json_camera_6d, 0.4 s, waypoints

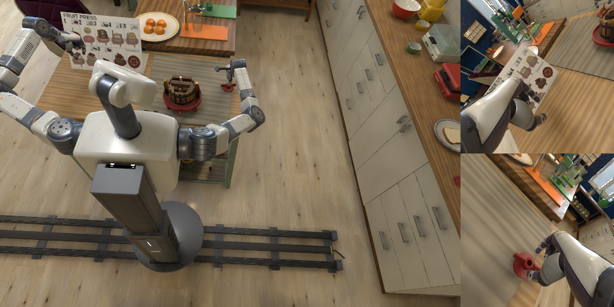R -7 -422 1536, -8 51 86, -16 -86 49, 26, tips 15 19 125, 15 75 126, 6 43 74, -10 40 66, -21 39 59. L -721 -473 1270, -8 51 86, -51 72 -47, 16, tips 15 -25 124, 15 -69 126, 6 -44 74, -10 -40 66, -21 -39 59. Base. Camera 2023, 8 -51 -86
{"right": {"position": [-0.007, -0.422, 1.536], "rotation": [-0.984, 0.092, -0.150, -0.155, -0.855, 0.495], "gripper": 0.026, "thumb": [0.015, 0.019, 0.125], "index": [0.015, 0.075, 0.126], "middle": [0.006, 0.043, 0.074], "ring": [-0.010, 0.040, 0.066], "little": [-0.021, 0.039, 0.059]}, "left": {"position": [-0.721, -0.473, 1.270], "rotation": [0.856, 0.475, -0.205, -0.511, 0.717, -0.474], "gripper": 0.016, "thumb": [0.015, -0.025, 0.124], "index": [0.015, -0.069, 0.126], "middle": [0.006, -0.044, 0.074], "ring": [-0.010, -0.040, 0.066], "little": [-0.021, -0.039, 0.059]}, "base": [0.000, 0.000, 0.000]}

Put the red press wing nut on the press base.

{"right": {"position": [-0.010, -0.408, 1.560], "rotation": [-0.985, 0.092, -0.148, -0.154, -0.856, 0.494], "gripper": 0.025, "thumb": [0.015, 0.019, 0.125], "index": [0.015, 0.076, 0.126], "middle": [0.007, 0.043, 0.073], "ring": [-0.010, 0.040, 0.065], "little": [-0.021, 0.039, 0.060]}, "left": {"position": [-0.721, -0.474, 1.270], "rotation": [0.856, 0.474, -0.205, -0.511, 0.718, -0.474], "gripper": 0.016, "thumb": [0.014, -0.025, 0.124], "index": [0.015, -0.069, 0.126], "middle": [0.006, -0.043, 0.074], "ring": [-0.010, -0.040, 0.066], "little": [-0.021, -0.039, 0.060]}, "base": [0.000, 0.000, 0.000]}
